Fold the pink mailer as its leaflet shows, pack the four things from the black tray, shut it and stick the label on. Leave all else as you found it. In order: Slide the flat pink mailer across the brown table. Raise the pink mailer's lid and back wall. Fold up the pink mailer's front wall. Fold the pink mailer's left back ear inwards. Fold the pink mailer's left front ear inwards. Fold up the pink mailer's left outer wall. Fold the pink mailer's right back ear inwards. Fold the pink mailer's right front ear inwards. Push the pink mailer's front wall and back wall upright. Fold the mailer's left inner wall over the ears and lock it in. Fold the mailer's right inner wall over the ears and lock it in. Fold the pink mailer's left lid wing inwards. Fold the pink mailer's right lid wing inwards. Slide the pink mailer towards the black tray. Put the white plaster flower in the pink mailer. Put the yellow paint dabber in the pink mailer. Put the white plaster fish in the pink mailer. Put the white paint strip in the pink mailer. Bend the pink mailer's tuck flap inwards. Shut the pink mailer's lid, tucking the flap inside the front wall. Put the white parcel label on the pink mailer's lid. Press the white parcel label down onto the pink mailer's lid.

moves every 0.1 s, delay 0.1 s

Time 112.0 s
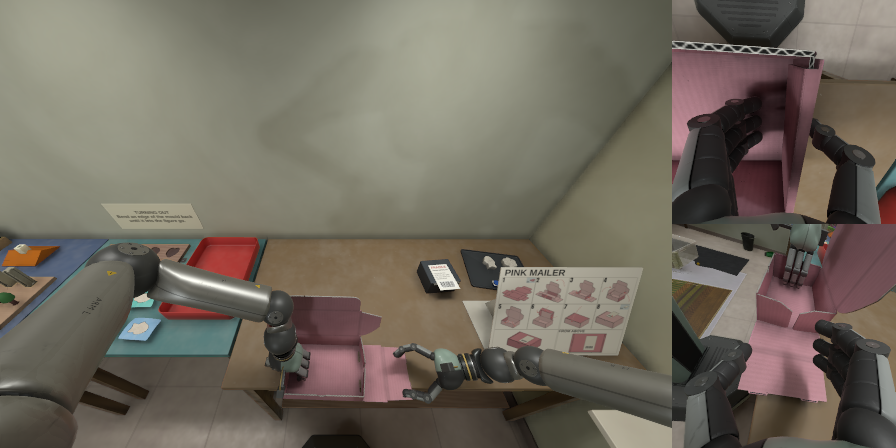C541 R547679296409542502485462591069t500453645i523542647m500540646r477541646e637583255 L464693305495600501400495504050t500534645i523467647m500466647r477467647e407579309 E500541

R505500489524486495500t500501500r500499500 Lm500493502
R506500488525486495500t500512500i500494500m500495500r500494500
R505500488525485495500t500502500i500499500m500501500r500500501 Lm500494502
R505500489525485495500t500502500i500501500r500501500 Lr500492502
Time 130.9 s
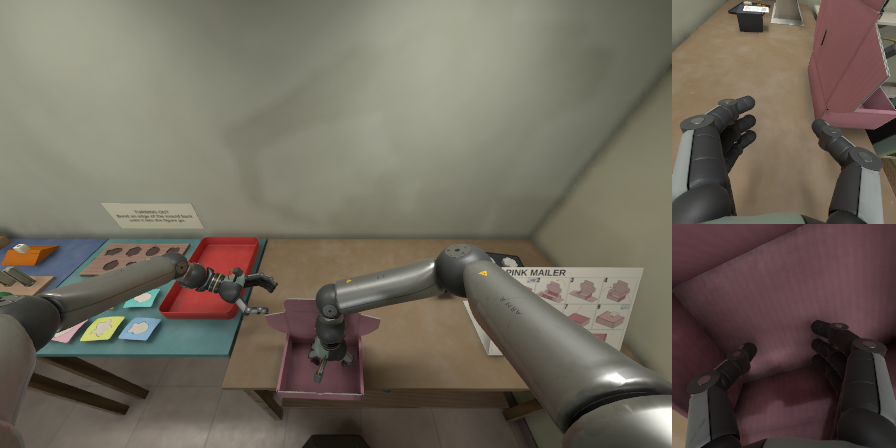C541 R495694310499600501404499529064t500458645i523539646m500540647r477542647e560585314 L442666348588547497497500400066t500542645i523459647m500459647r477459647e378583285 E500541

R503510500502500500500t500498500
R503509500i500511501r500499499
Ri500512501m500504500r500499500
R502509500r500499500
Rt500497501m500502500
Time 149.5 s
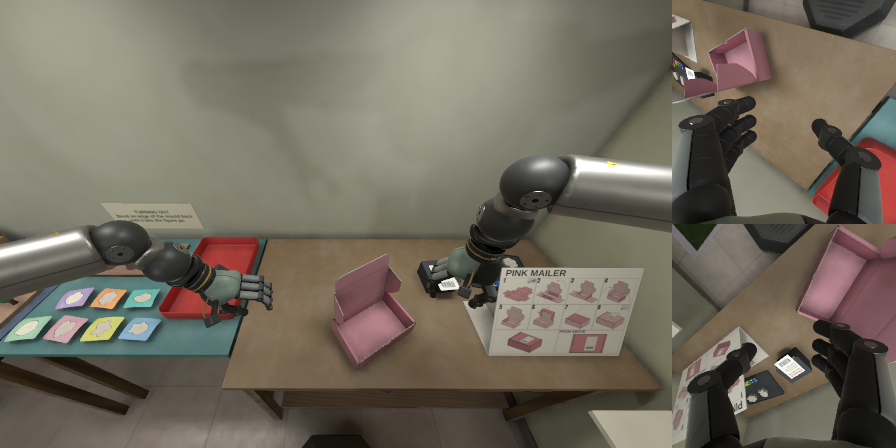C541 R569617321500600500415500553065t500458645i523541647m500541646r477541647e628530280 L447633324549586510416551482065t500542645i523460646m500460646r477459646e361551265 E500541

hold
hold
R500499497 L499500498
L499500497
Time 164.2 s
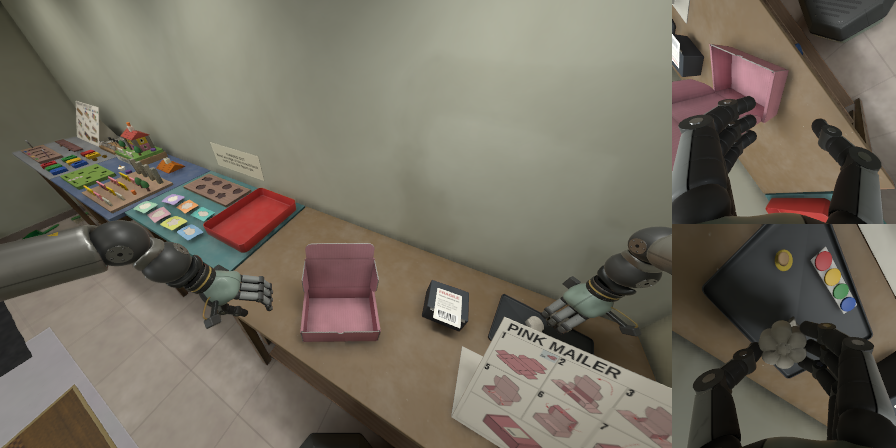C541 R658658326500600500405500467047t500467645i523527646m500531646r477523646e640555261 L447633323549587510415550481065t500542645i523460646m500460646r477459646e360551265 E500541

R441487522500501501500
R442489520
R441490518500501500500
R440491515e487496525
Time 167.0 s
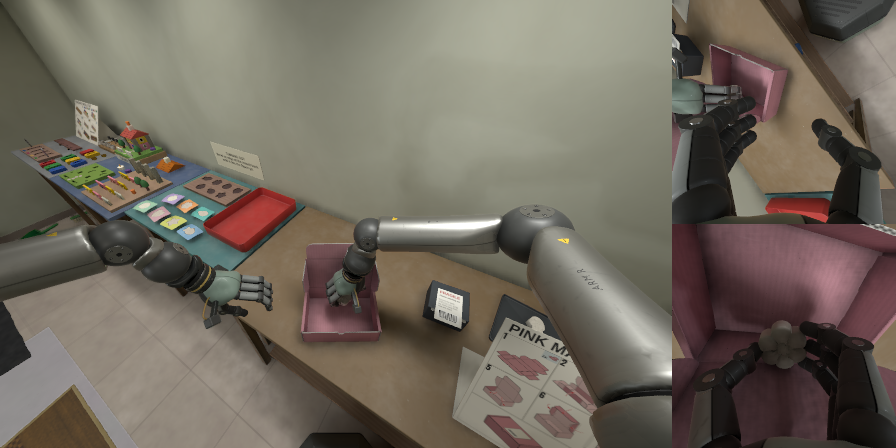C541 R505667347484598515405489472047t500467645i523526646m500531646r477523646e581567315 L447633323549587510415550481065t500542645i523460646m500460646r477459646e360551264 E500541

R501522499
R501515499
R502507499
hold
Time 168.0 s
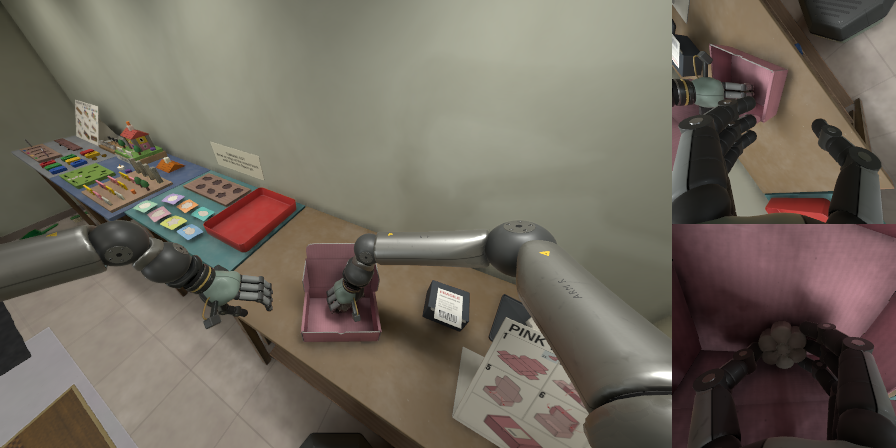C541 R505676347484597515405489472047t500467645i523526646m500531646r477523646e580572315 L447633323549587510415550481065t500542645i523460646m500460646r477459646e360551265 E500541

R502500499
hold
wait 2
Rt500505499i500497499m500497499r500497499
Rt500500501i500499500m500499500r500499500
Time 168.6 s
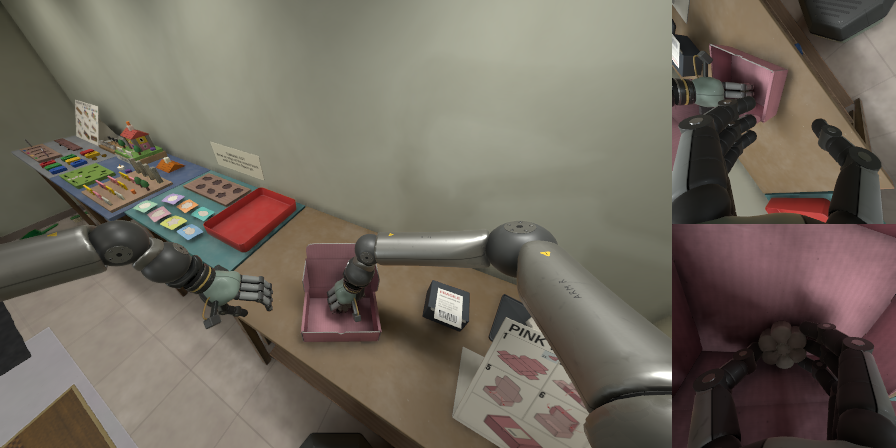C541 R505676347484597515405489472047t500467645i523526646m500531646r477523646e580572315 L447633323549587510415550481065t500542645i523460646m500460646r477459646e360551265 E500541

Rt500499500i500501500m500501500r500501500
hold
Rt500500499i500501500m500502500r500502500
Rt500499500i500502500m500502500
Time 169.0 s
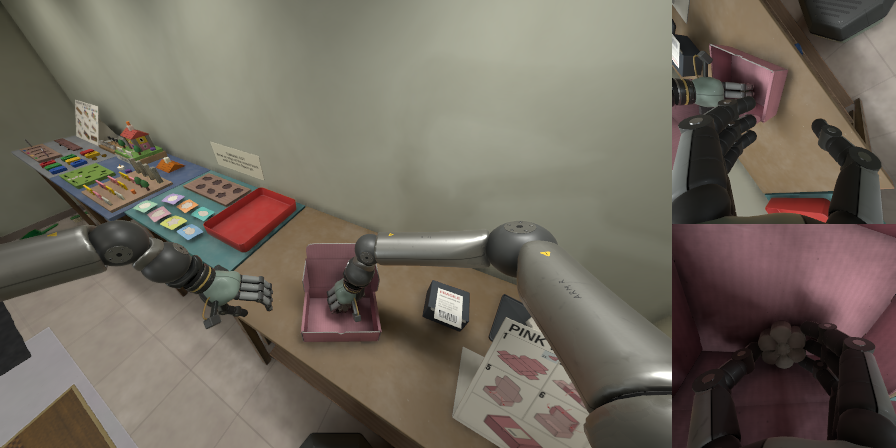C541 R505676347484597515405489472050t500465645i523528646m500532646r477524647e580572315 L447633323549587510415550481065t500542645i523460646m500460646r477459646e360551265 E500541

Rt500496500i500504500m500504500r500504500
Ri500505500r500505500
Rt500498500m500502500
Rt500501500i500504500m500500501r500506500
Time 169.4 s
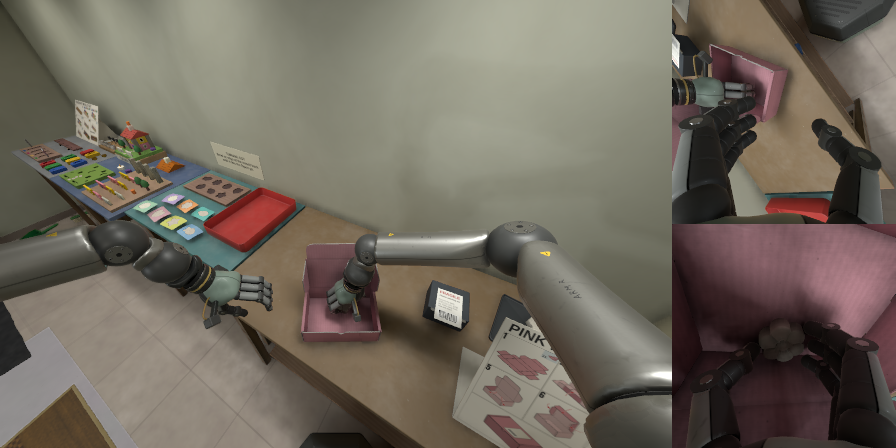C541 R505676347484597515405489472056t500462645i523532646m500536646r477529647e580572315 L447633323549587510415550481065t500542645i523460646m500460646r477459646e360551265 E500541

Rm500499500r500506500
Rm500499500
hold
hold
R501487499
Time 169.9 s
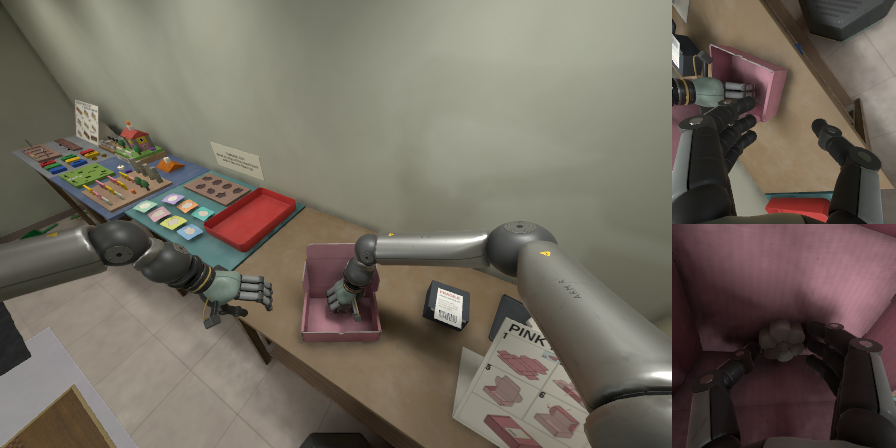C541 R505676347484597515405489472054t500463645i523534646m500535646r477534647e580572315 L447633323549587510415550481065t500542645i523460646m500460646r477459646e360551265 E500541

R501475498e504484502
R501463494e504477503
R501457488
R501462474
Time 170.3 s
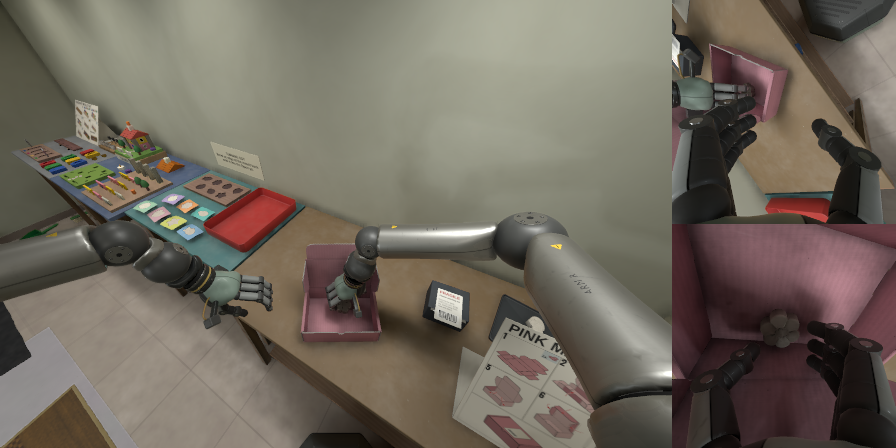C541 R505667346484597516405489472054t500463645i523534646m500535646r477534647e582566315 L447633323549587510415550481065t500542645i523460646m500460646r477459646e360551265 E500541

R504474461499500499500
R514484460496503497500
R527491465493505494500
R542497475490508491500e513487496
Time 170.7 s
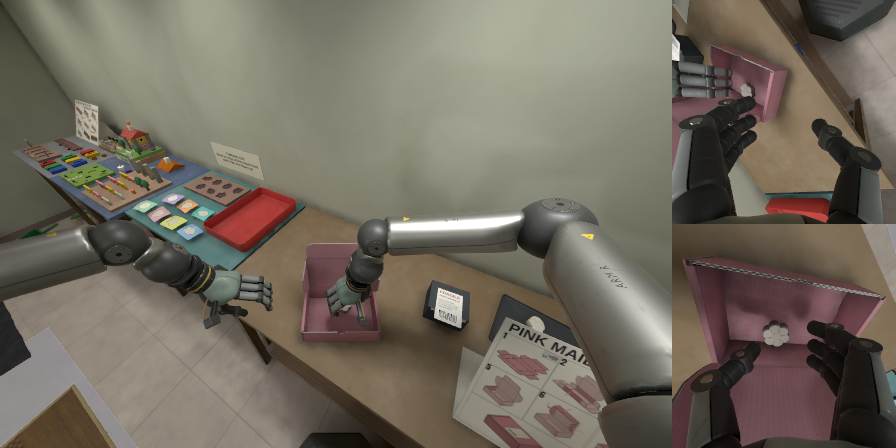C541 R509654331487598512404491475054t500463645i523534646m500535646r477534647e589559314 L447633323549587510415550481065t500542645i523460646m500460646r477459646e360551265 E500541

R553501486489511490500e516479494 Le500499502
R559502493492512493500e528484488
R560501496495512497500e541494480
R559498503498512499500e545497476
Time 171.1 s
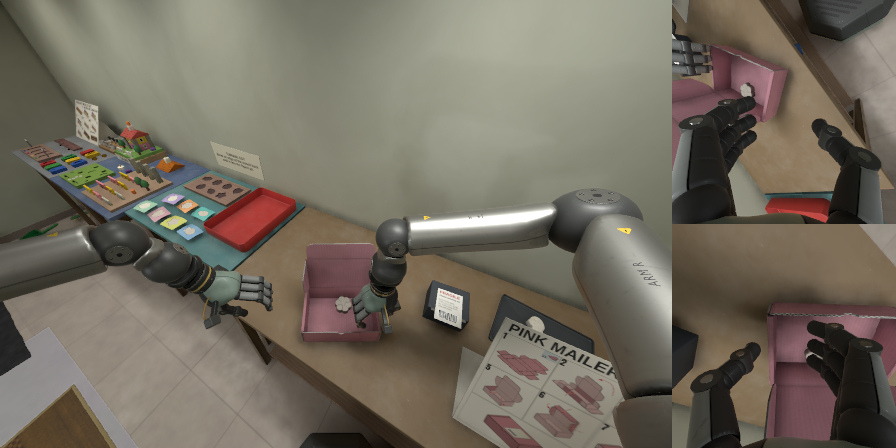C541 R530654325499600502401499489054t500463645i523534646m500535646r477534647e597553311 L447633323549587510415550481065t500542645i523460646m500460646r477459646e361551265 E500541

R558497512500512500500e539497473
R557495520500513500500e535495474
R554494524500513500500e528496477
R555493526500512500500e521495480
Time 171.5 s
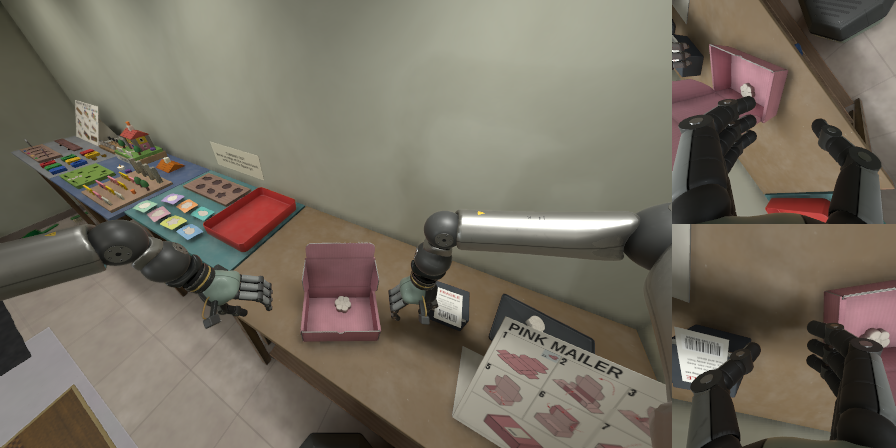C541 R554652330499600500400499508054t500463645i523534646m500535646r477534647e614551299 L447632323549587510415550481065t500542645i523460646m500460646r477459646e360551265 E500541

R556494525500512499500
R555495518500512499500
R556497511500513500500
R556499498500513500500
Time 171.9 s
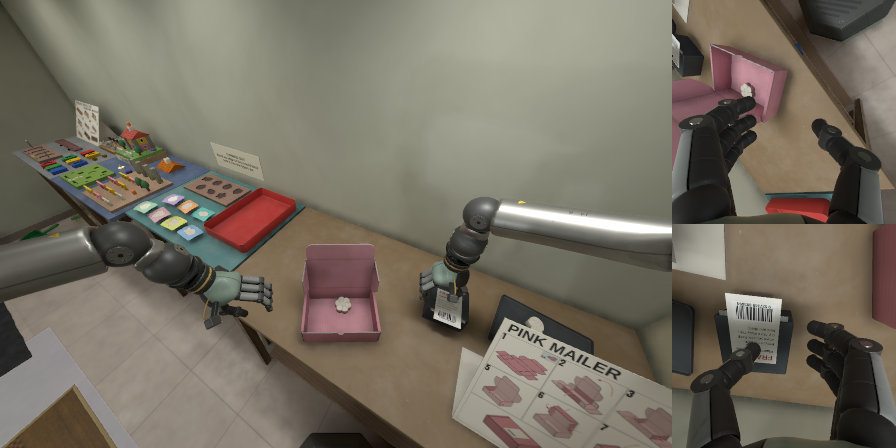C541 R579651341500600499404500527054t500463645i523534646m500535646r477534647e624551290 L447634323549587510415550481065t500542645i523460646m500460646r477459646e360551265 E500541

R556501487501512500500
R557503481501512500500e522501466 Le501499502
R558504478500513499500 L500499499
R555504477500513499500
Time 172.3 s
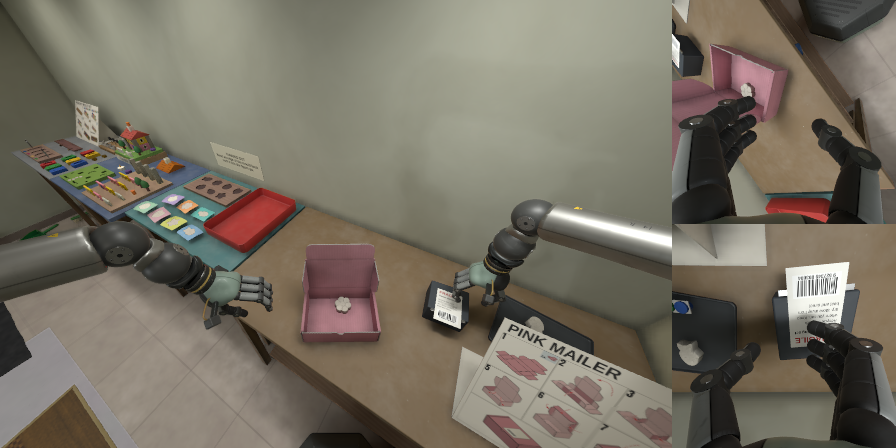C541 R604652337499600500411499545054t500463645i523534646m500535646r477534647e634551276 L447633323549587511415550481065t500542645i523460646m500460646r477459646e360551265 E500541

R555505475500513500500
R554505474500512500500
R554506473500512500500
R553506472500512500500
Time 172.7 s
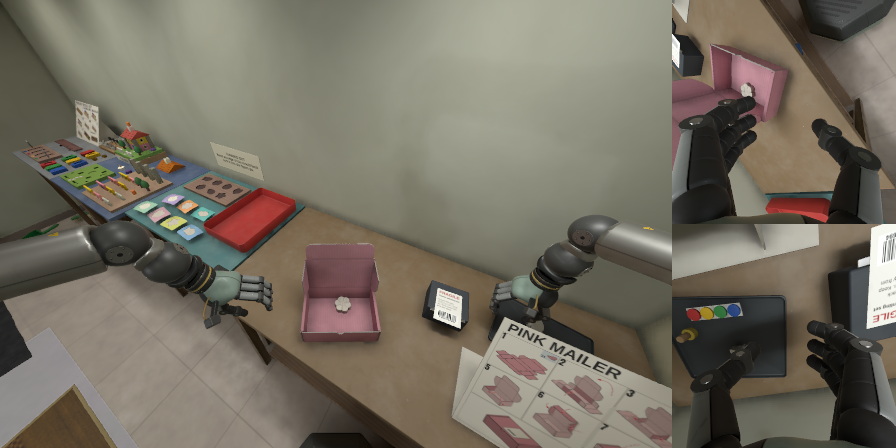C541 R628654327499600500421500561054t500463645i523534646m500535646r477534647e641553260 L447633323549587510415550481065t500542645i523460646m500460646r477459646e360550265 E500541

R553507471500513499500
R552507472500512499500
R553506472500512500500
R553506472500513500500
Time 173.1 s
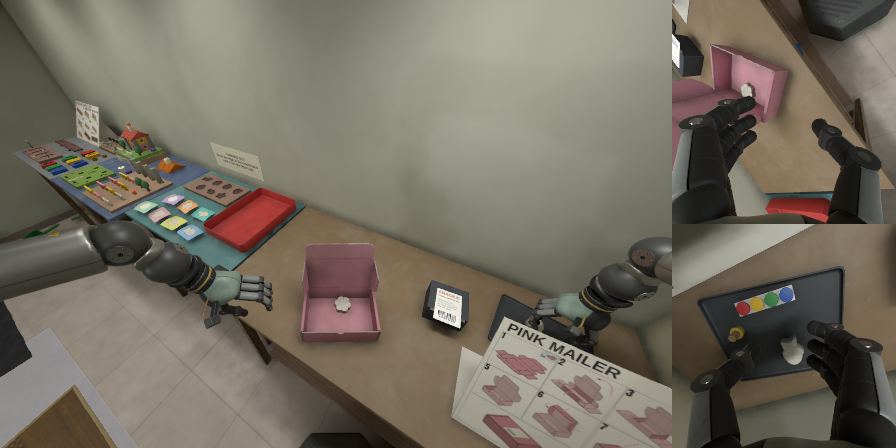C541 R652657316499600500434500575054t500463645i523534646m500535646r477534647e644555249 L447633324549587510415550481065t500542645i523460646m500460646r477459646e360550265 E500541

R549506474500512499500
R530503483500507499500
hold
R499498499
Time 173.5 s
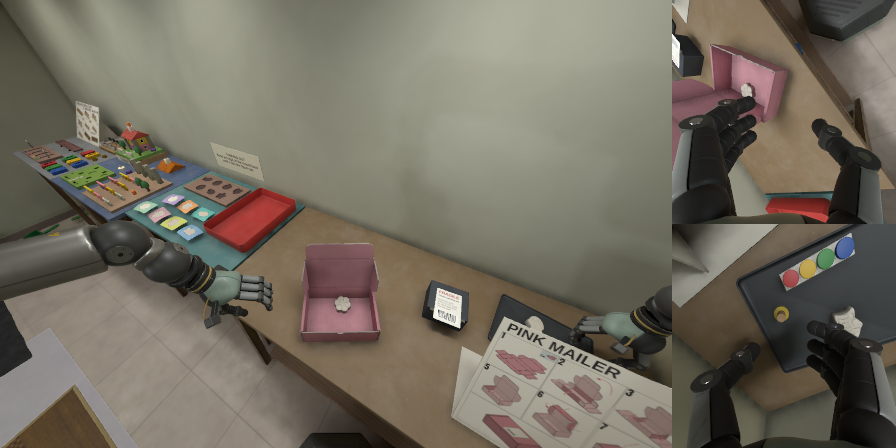C541 R672660306499600500446500584054t500463645i523534646m500535646r477534647e644556245 L447633324549587510415550481065t500542645i523460646m500460646r477459646e359550266 E500541

hold
hold
hold
R498499499
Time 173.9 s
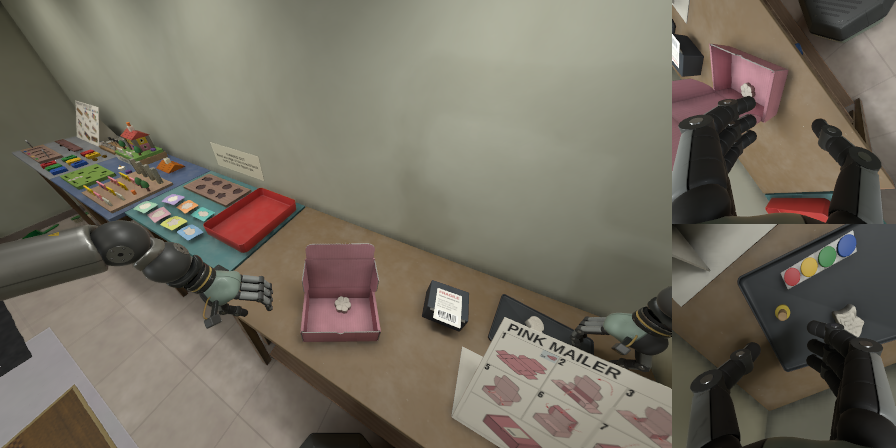C541 R672660305500600500447500584054t500463645i523534646m500535646r477534647e644556244 L447633324549587510415550481065t500542645i523460646m500460646r477459646e360550265 E500541

hold
hold
R498499499
hold
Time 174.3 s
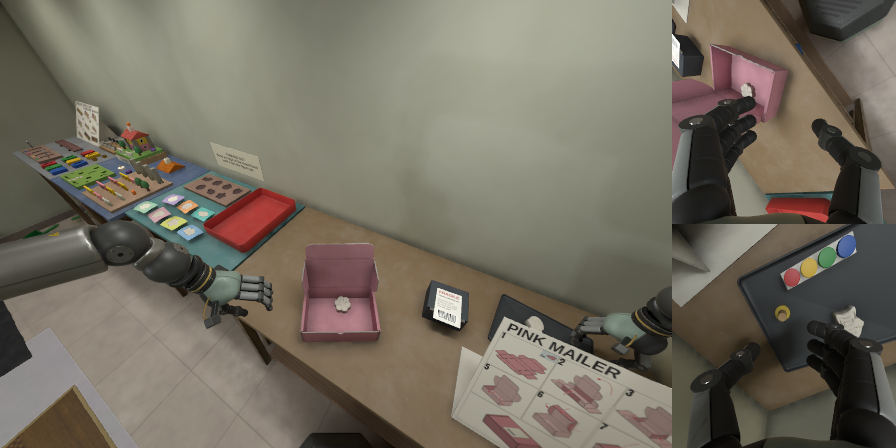C541 R672660305500600500447500584054t500463645i523534646m500535646r477534647e644556244 L447633324549587510415550481065t500542645i523460646m500460646r477459646e360550265 E500541

hold
R493505495t500503500i500497500m500497500r500496500
R488512492t500507500i500493500m500493500r500493500
R488516493t500510500i500490500m500490500r500490500
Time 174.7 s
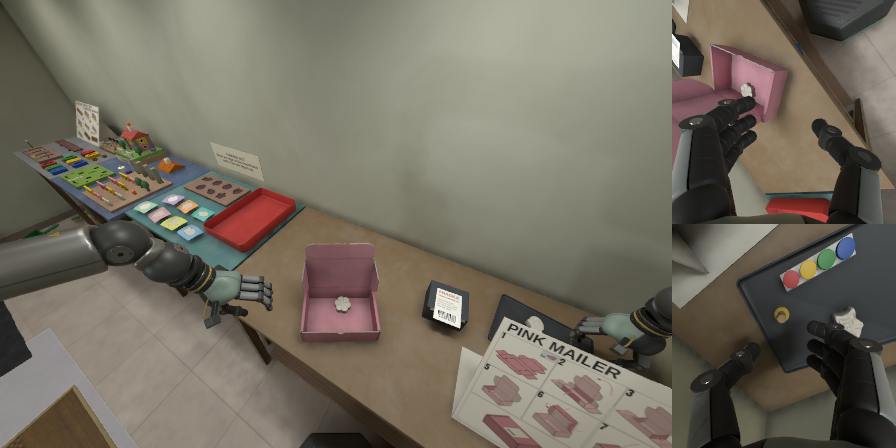C541 R670661305500600500446500584053t500463645i523534646m500535646r477534647e644556243 L447633324549587510415550481065t500542645i523460646m500460646r477459646e360550265 E500541

R491518495t500512500i500489500m500489500r500489500
R495519497t500510500i500495500m500495500r500495500
R499519499t500505500i500495500m500495500r500495500
R500515500t500501500i500499500m500499500r500499500
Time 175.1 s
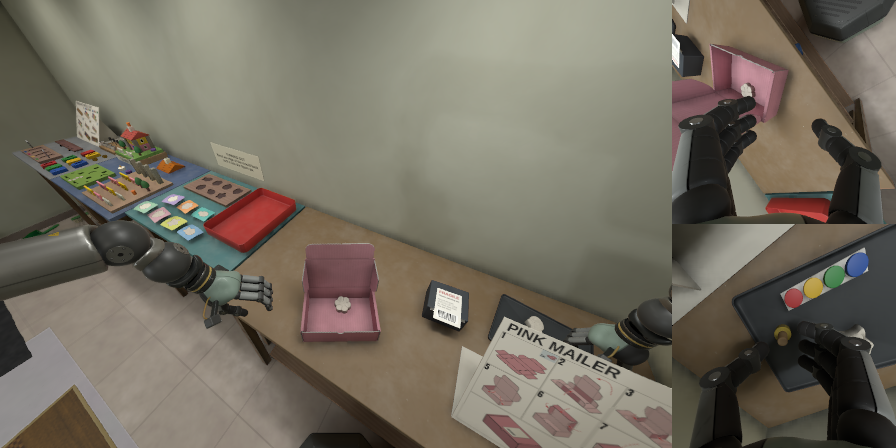C541 R667669303500600499446500584031t500475645i523523646m500524646r477523647e644558244 L447633324549587510415550481065t500542645i523460646m500460646r477459646e360550266 E500541

R499511499t500504499i500497500m500497500r500496500
R499505499t500502500r500499500
Rt500503499i500499500m500499500r500498499
Rt500507498i500497499m500497499r500496499
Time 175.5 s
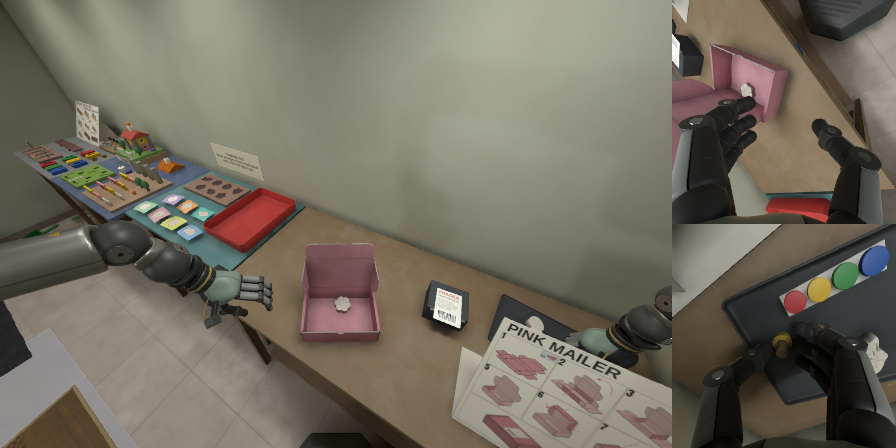C541 R667675303500600500446500584026t500478645i523521646m500521646r477520647e644559246 L447633324549587510415550481065t500542645i523460646m500460646r477459646e360550265 E500541

Rt500500501i500499500m500499500r500501500
Rt500498501r500501501
Rt500497501i500501501
Rt500502500i500498500m500498500r500497500
Rt500505500i500495500m500496500r500494500
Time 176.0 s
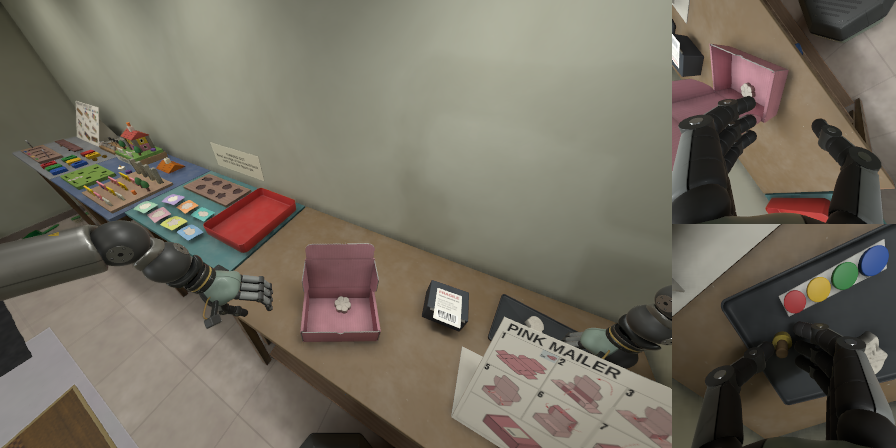C541 R667675303500600500446500584023t500479645i523520647m500520646r477520647e644559246 L447633324549587510415550481065t500542645i523460646m500460646r477459646e360550265 E500541

Rm500496500
Rt500505500i500495500m500496500r500495500
Rt500505500i500495500m500496500r500494500
Rt500505500i500495500m500496500r500494500
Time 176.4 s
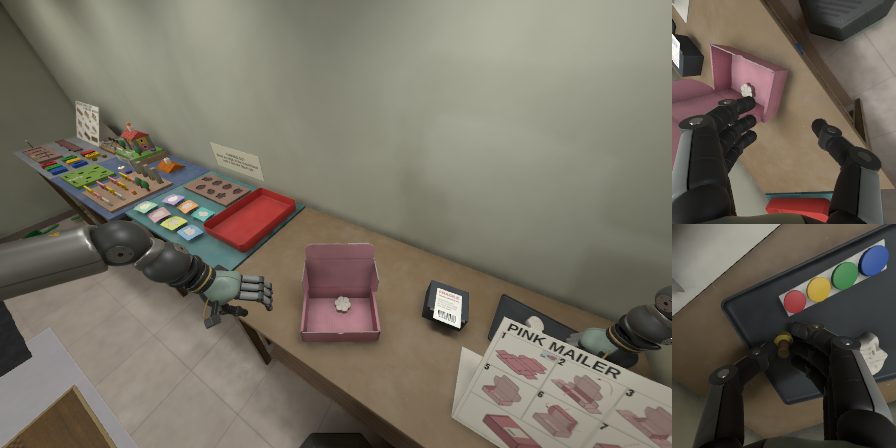C541 R667675303500600500446500584015t500484645i523515646m500516646r477514647e644559246 L447633324549587510415550481065t500542645i523460646m500460646r477459646e360550265 E500541

Rt500505500i500495500m500496500r500494500
Rt500499500i500495500m500501500r500494500
Ri500495500r500495500
Ri500495500
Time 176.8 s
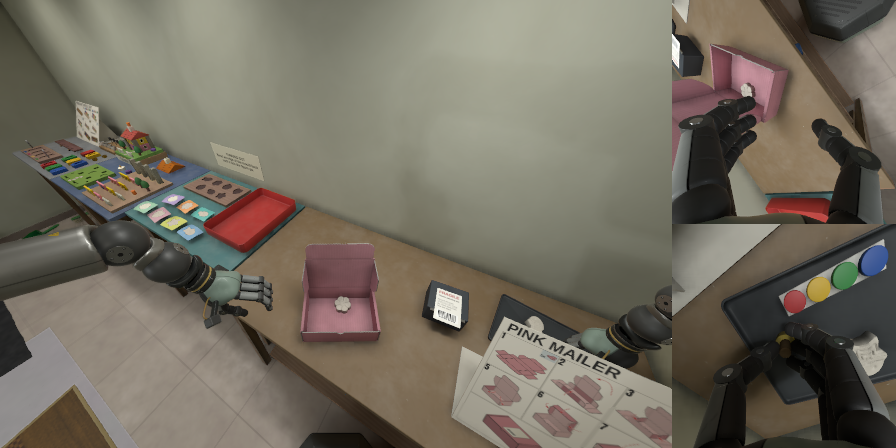C541 R667675303500600500446500584011t500486645i523509647m500515647r477507647e644559246 L447633324549587510415550481065t500542645i523460646m500460646r477459646e360550265 E500541

Rt500505498i500500499m500497499r500499499
Rt500509497i500499499m500495499r500498498
Rt500512496i500498498m500493498r500496498
Rm500492497
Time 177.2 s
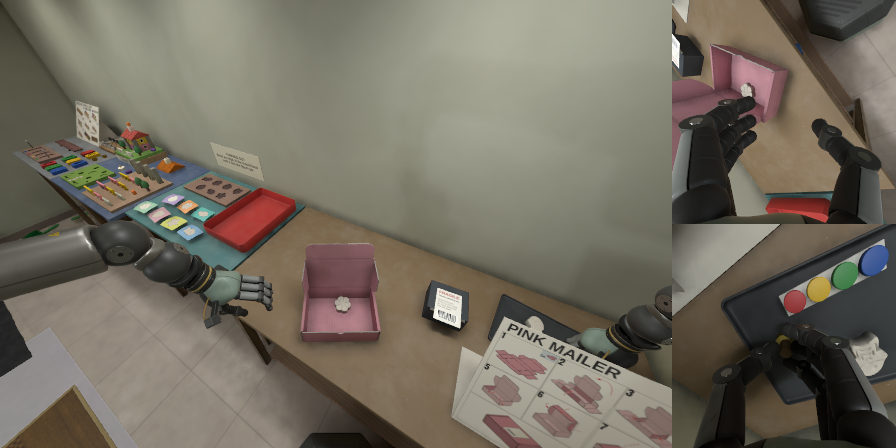C541 R667675303500600500446500584010t500488644i523506646m500516647r477504646e644559246 L447633324549587510415550481065t500542645i523460646m500460646r477459646e360550265 E500541

Rt500508497m500491497
Ri500498499m500489496
hold
Ri500499500
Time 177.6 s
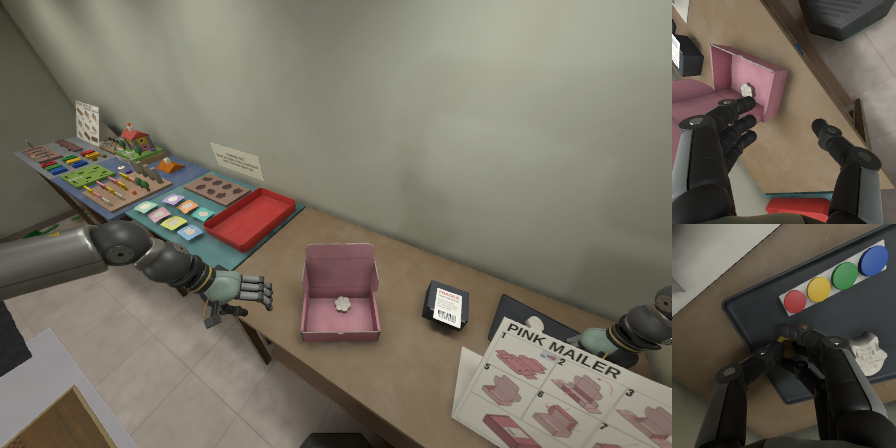C541 R667675303500600500446500584009t500490644i523503644m500517647r477501645e644559246 L447633324549587510415550481065t500542645i523460646m500460646r477459646e360550265 E500541

hold
R499495499
R499486499
R499476499
R498469499
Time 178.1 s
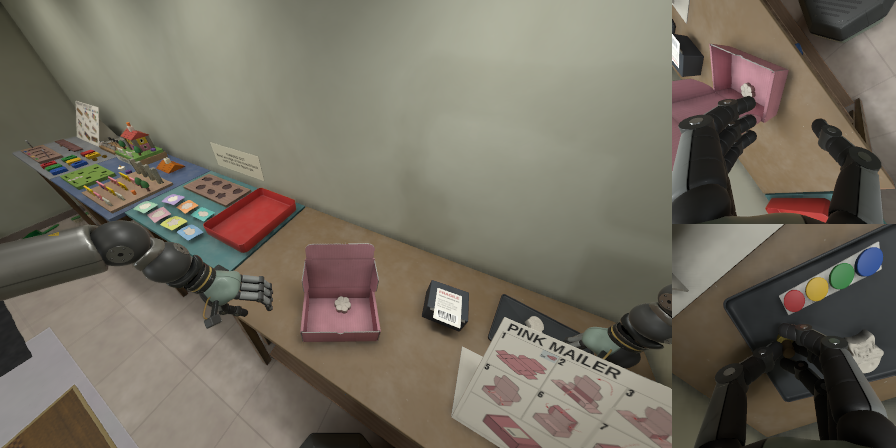C541 R667672303500600500446500584009t500490644i523503644m500517647r477501645e644558245 L447633324549587510415550481065t500542645i523460646m500460646r477459646e360550265 E500541

R492467503500499500500
R480472510500497500500
R468478519500494500500
R457485527500492500500
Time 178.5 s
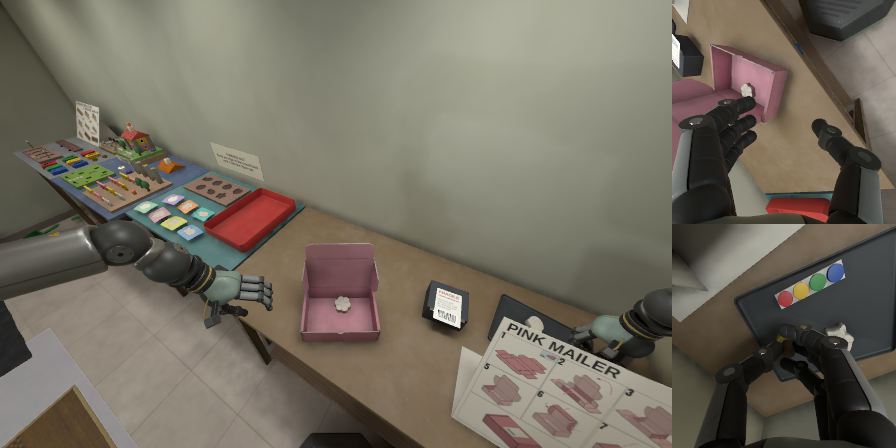C541 R663660305500600500445500583009t500490644i523503644m500517647r477501645e645556241 L447633324549587510415550481065t500542645i523460646m500460646r477459646e360550266 E500541

R450489530500491500500
R447489531500491500500e495495530 Le500500500
R448489530500491500500e493493534 Le500500500
R448489531500491500500e491493538 Le500500500
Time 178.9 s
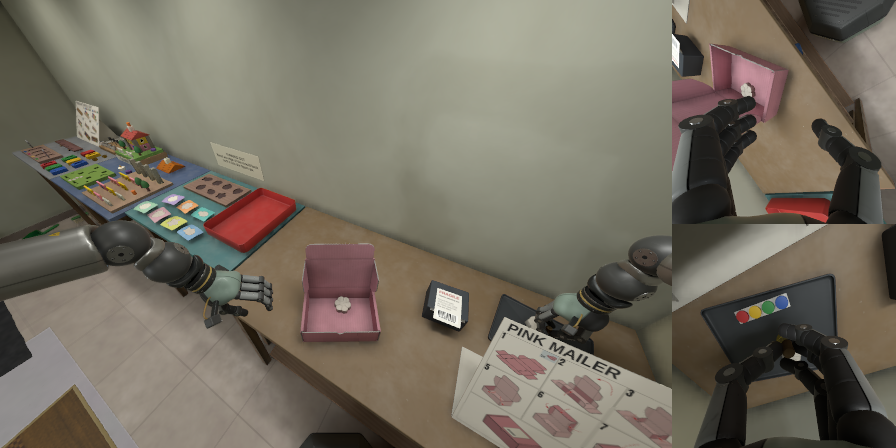C541 R643655318500600500435500576009t500490644i523503644m500517647r477501645e644555249 L447634324549587510415550481065t500542645i523460646m500460646r477459646e360551265 E500541

R448490529500491500500
R447490528500491501500
R446493525500491501500
R444494522500490500500
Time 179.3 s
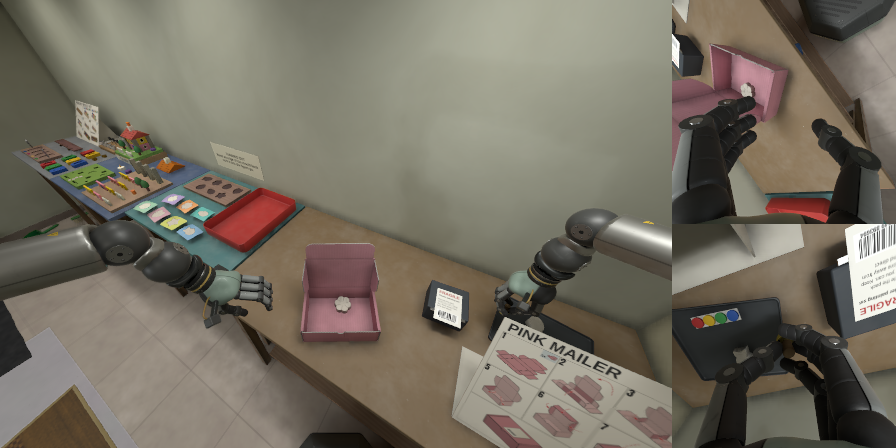C541 R620650331500600500425500566009t500490644i523503644m500517647r477501645e639552265 L447633323549587510415550481065t500542645i523460646m500460646r477459646e360550265 E500541

R442494520500490500500e478494540
R442495519500491500500e476491540
R444496514500491500500t500506498m500488496e473489538
R444498504500491501500e474493532
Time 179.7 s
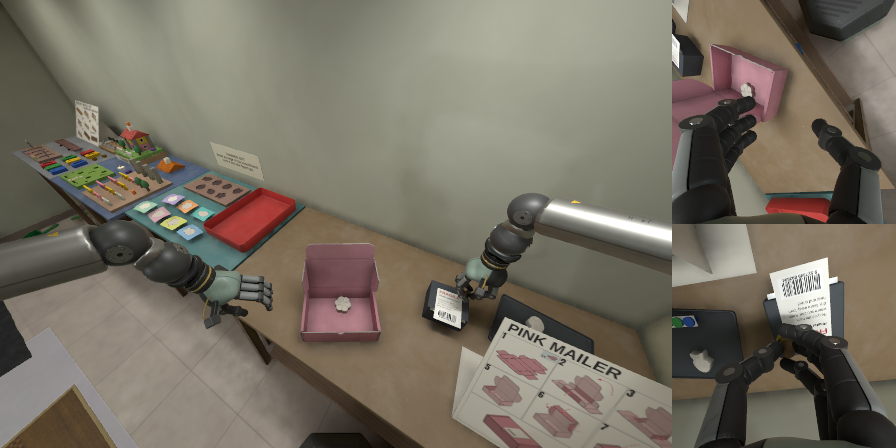C541 R595648340500600500416500554009t500490644i523503644m500517647r477501645e630550281 L447633323549587510415550481065t500542645i523460646m500460646r477459646e360550265 E500541

R444500493501491501500e479499524
R445502481501491500500e482502520
R445503474500491500500e480502521
R445504473500491501500e477503522
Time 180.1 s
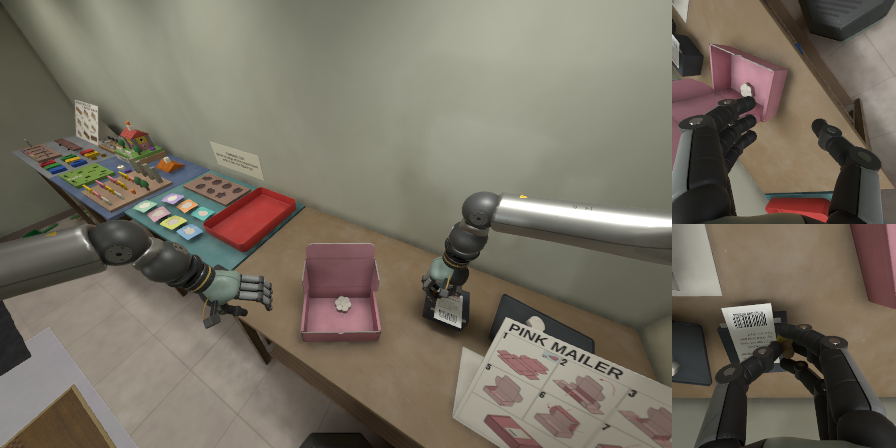C541 R567648337500600500409500540009t500490644i523503644m500516647r477501645e619548295 L447633323549587510415550481065t500542645i523460646m500460646r477459646e360550265 E500541

R445505474500491501500e472504524
R446504476500491500500
R444503482500493500500e458501529
R442502490500495501500e450494530 Le500503500
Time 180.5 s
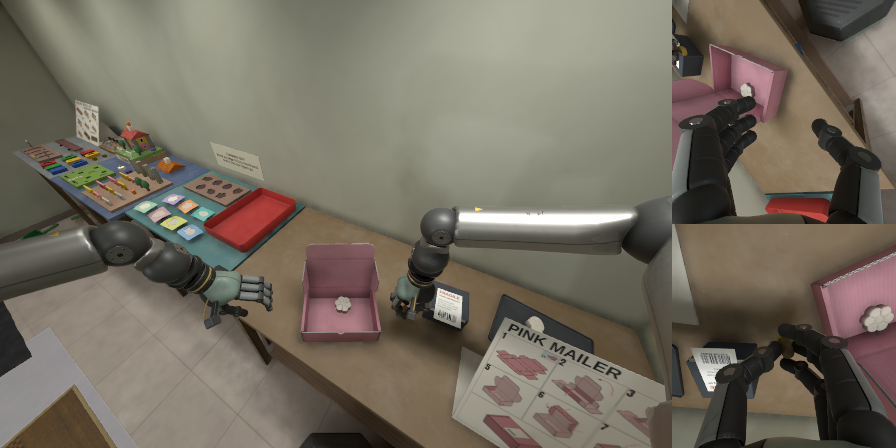C541 R546650327500600500404500529009t500490644i523503644m500516647r477501645e609549303 L447633323549587510415550481065t500542645i523460646m500460646r477459646e360550265 E500541

R441501498e444495527
R441501502500499500500e443502523
R441500506e444504519
R444502507
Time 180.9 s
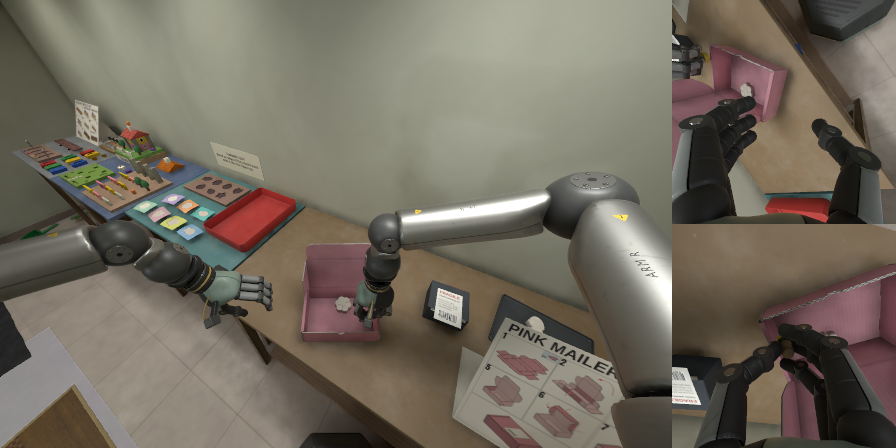C541 R520651325500600500403500525009t500490644i523503644m500516647r477501645e586548315 L447633323549587510415550481065t500542645i523460646m500460646r477459646e360551265 E500541

R451507510
R466516512
R480524513
R494532508
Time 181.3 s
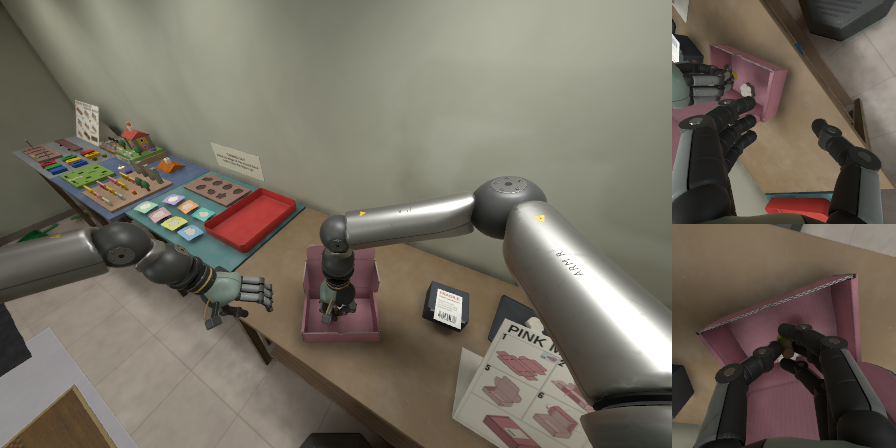C541 R498657330500600500403500525009t500490644i523503644m500516647r477501645e563555319 L447634323549587510415550481065t500542645i523460646m500460646r477459646e361551265 E500541

R500534504m500487496r500499500
R502530501
R502524499
R501517499
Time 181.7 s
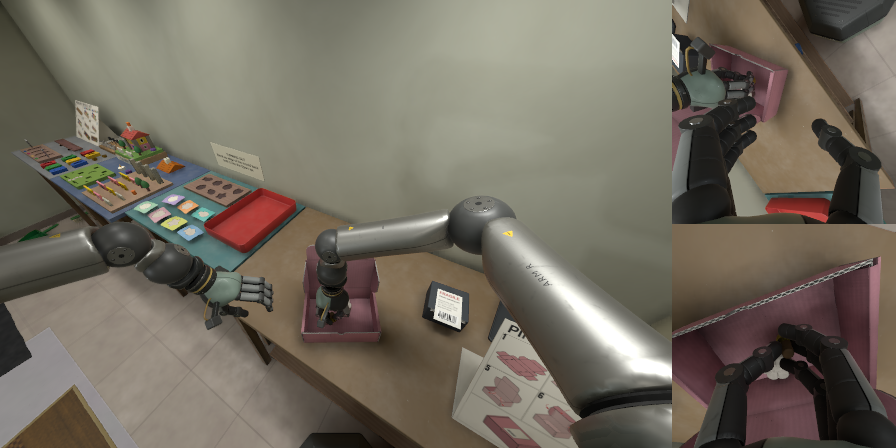C541 R497670332500600500403500525008t500490644i523503644m500516647r477500645e560563319 L447634323549587510415550481065t500542645i523460646m500460646r477459646e361551265 E500541

R501510499
R501504499500500500500
hold
hold
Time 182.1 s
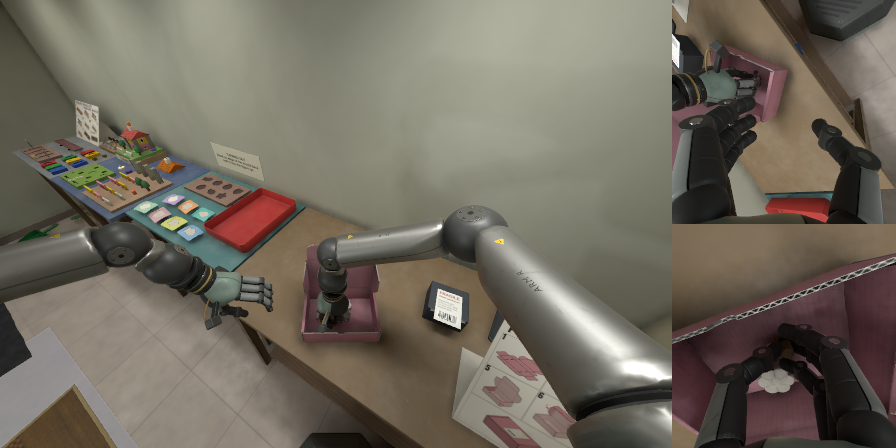C541 R497676332500600500403500525008t500489644i523503644m500516647r477500645e560566318 L447634323549587510415550481065t500542645i523460646m500460646r477459646e361551265 E500541

hold
hold
hold
R502499499
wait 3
